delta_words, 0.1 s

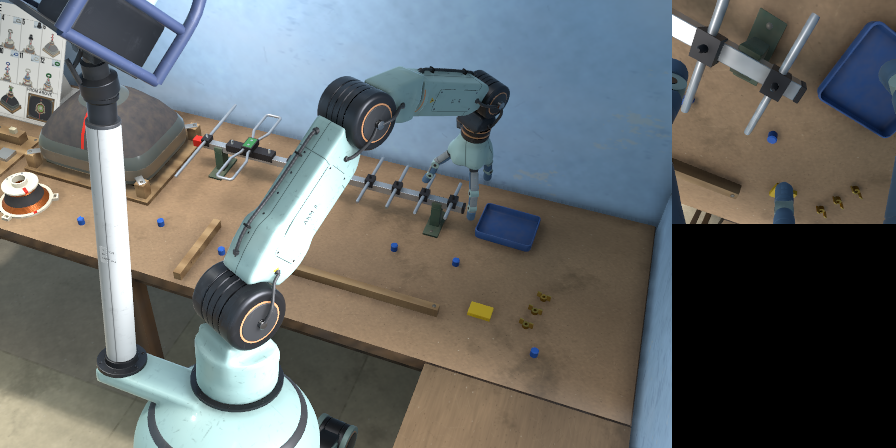R 281 1063 1272, -5 100 4, 92 7 -38, 142, tips 0 -82 147, 70 41 147, -70 41 147. Base. Camera 1915, 0 68 74, 100 0 0

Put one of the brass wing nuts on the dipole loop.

R right 1 down 1 near 2 cw 1 close 2t500506500i495497500m505497500 B500500500
